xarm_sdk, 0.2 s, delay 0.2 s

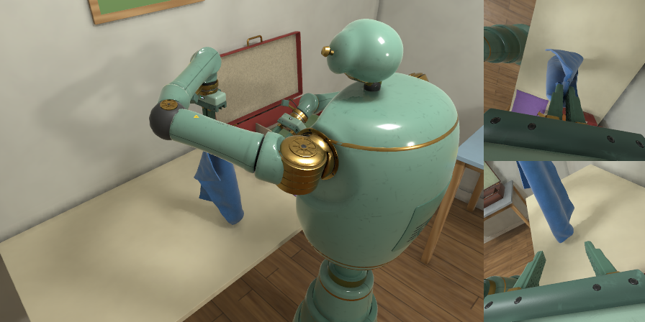R 457 -131 277, 13 84 -53, 97 -22 -11, 68. L 481 147 459, 3 1 -100, 99 17 4, 7. Base. Camera -373 741 1037, 63 -53 -57, -67 -74 -4
right.set_servo_cartesian([456.9, -130.8, 277.5, -168.2, -57.0, 67.3])
right.set_gripper_position(528)
left.set_servo_cartesian([480.8, 147.2, 458.7, 178.0, -0.5, 99.6])
left.set_gripper_position(52)
base.move(0.0, 0.0, 0.0)

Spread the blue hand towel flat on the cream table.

right.set_servo_cartesian([457.5, -117.6, 268.0, -175.5, -61.2, 78.5])
left.set_servo_cartesian([477.5, 146.9, 523.7, 179.3, -0.5, 98.3])
left.set_gripper_position(44)
